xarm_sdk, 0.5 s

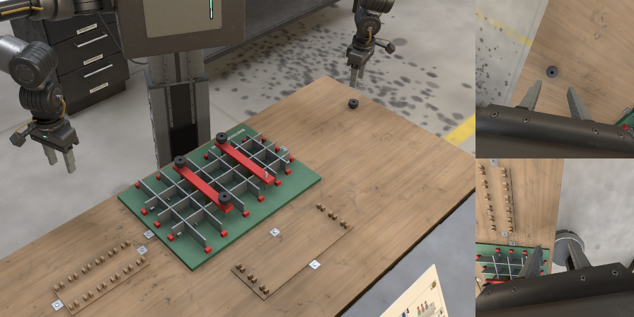R 419 -379 204, 0 0 -100, -70 -72 0, 50. L 158 555 121, 0 0 -100, 67 -75 0, 50. Base. Camera 1477 -223 1124, -71 20 -68, 27 96 1
right.set_servo_cartesian([418.7, -379.4, 204.0, -179.9, 0.1, -44.3])
right.set_gripper_position(385)
left.set_servo_cartesian([157.8, 554.8, 120.8, 179.9, -0.1, 41.7])
left.set_gripper_position(390)
base.move(0.0, 0.0, 0.0)

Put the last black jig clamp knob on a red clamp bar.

right.set_servo_cartesian([420.2, -379.3, 204.3, -179.9, 0.2, -44.3])
left.set_servo_cartesian([151.6, 561.2, 107.3, 180.0, -0.2, 41.8])
